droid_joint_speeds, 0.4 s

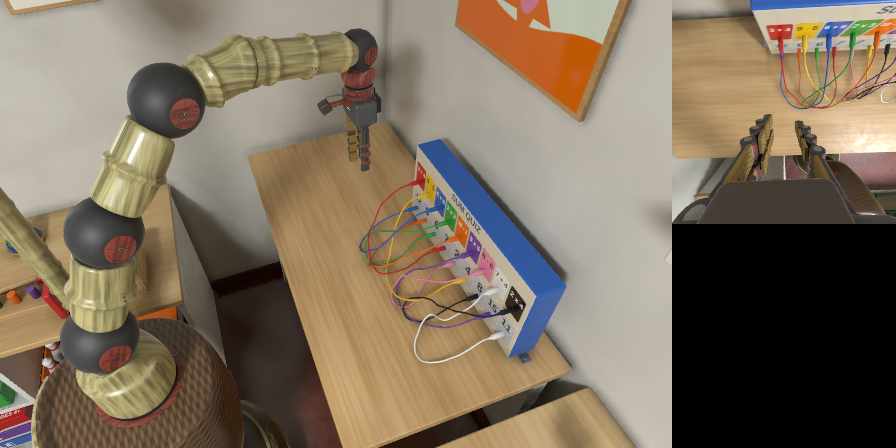R joints -16 26 11 69 0 73 26, 689 185 287, 2 0 -100, -17 -99 -1, 36. Torso joints 73. Camera 242 -584 989, 29 62 -72, 88 -48 -6

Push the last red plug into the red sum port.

[-0.04, -0.15, 0.01, 0.12, -0.01, 0.02, 0.05, 0.33, 0.000]
